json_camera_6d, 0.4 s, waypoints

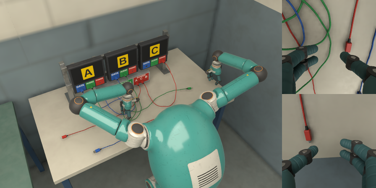R 524 -94 1785, 10 66 74, -47 -62 62, 40, tips 0 -29 145, 12 28 146, -12 28 147. L -95 136 1569, -8 73 68, 38 66 -65, 40, tips 0 29 145, 12 -28 147, -12 -28 146. Base. Camera 2087, -2 -71 -70
{"right": {"position": [0.524, -0.094, 1.785], "rotation": [-0.876, 0.411, -0.253, -0.472, -0.624, 0.623], "gripper": 0.040, "thumb": [0.000, -0.029, 0.145], "index": [0.012, 0.028, 0.146], "middle": [-0.012, 0.028, 0.147]}, "left": {"position": [-0.095, 0.136, 1.569], "rotation": [0.922, -0.205, 0.329, 0.379, 0.656, -0.653], "gripper": 0.040, "thumb": [0.000, 0.029, 0.145], "index": [0.012, -0.028, 0.147], "middle": [-0.012, -0.028, 0.146]}, "base": [0.000, 0.000, 0.000]}

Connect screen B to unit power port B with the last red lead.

{"right": {"position": [0.524, -0.094, 1.785], "rotation": [-0.876, 0.411, -0.253, -0.472, -0.624, 0.623], "gripper": 0.039, "thumb": [0.000, -0.029, 0.145], "index": [0.012, 0.028, 0.146], "middle": [-0.012, 0.028, 0.147]}, "left": {"position": [-0.095, 0.136, 1.569], "rotation": [0.922, -0.205, 0.327, 0.378, 0.655, -0.654], "gripper": 0.040, "thumb": [0.000, 0.029, 0.145], "index": [0.012, -0.028, 0.147], "middle": [-0.012, -0.027, 0.146]}, "base": [-0.007, 0.001, 0.000]}
